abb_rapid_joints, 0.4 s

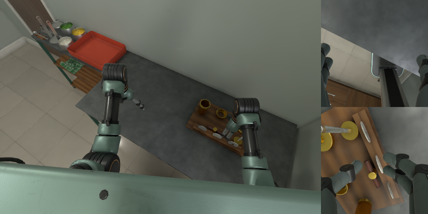R joints 3 9 96 1 -102 -134, 417 -315 137, -6 -13 -99, -70 72 -5, 31, tips 0 -27 146, 12 21 147, -12 21 147. L joints 13 -8 98 -8 -112 89, 479 195 218, 0 0 -100, 0 -100 0, 126, tips 0 75 145, 12 -74 147, -12 -74 147. Torso joints 877. Base. Camera 120 5 862, 50 4 -86, 8 -100 0
T_ROB_R: MoveAbsJ [2.5,8.7,96.3,1.4,-102.4,-134.4], vmax, fine, tool0;
T_ROB_R: g_MoveTo 31.1;
T_ROB_R: Set_thumb [0.0,-27.3,145.9];
T_ROB_R: Set_index [11.5,20.9,146.9];
T_ROB_R: Set_middle [-11.5,20.9,146.9];
T_ROB_L: MoveAbsJ [13.5,-8.0,98.2,-8.3,-111.6,88.8], vmax, fine, tool0;
T_ROB_L: g_MoveTo 126.1;
T_ROB_L: Set_thumb [0.0,75.1,145.4];
T_ROB_L: Set_index [11.5,-74.1,146.5];
T_ROB_L: Set_middle [-11.5,-74.1,146.5];
Set_torso [877.0];
Set_base [0.0,0.0,0.0];

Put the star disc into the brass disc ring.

T_ROB_R: MoveAbsJ [1.9,11.0,92.3,1.8,-99.0,-146.4], vmax, fine, tool0;
T_ROB_R: g_MoveTo 13.6;
T_ROB_R: Set_thumb [0.0,-13.2,141.8];
T_ROB_R: Set_index [11.5,11.6,144.0];
T_ROB_R: Set_middle [-11.5,11.7,144.0];
